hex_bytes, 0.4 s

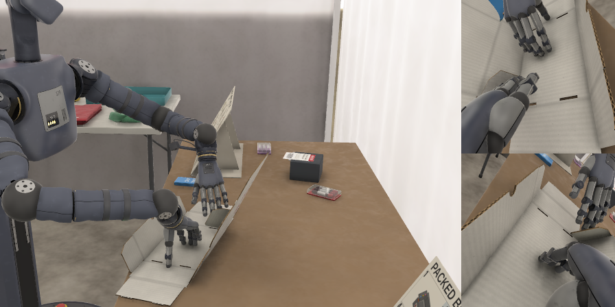R -137 722 1258, 2 100 2, 30 -2 95, 96, tips 15 -14 122, 21 106 124, 3 111 124, -13 107 122, -28 104 102. L -74 692 1502, -1 100 9, -18 -9 98, 29, tips 55 -104 75, 27 -144 96, 4 -152 103, -18 -145 98, -40 -123 85. Base. Camera 1516, 0 33 94, 100 -1 0

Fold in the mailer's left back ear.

8008008008008008000A080381E8038008008008127C680F80080080080080080092F627803761859550AFD80080080080080080080D7F77FC800800800800800800800800800
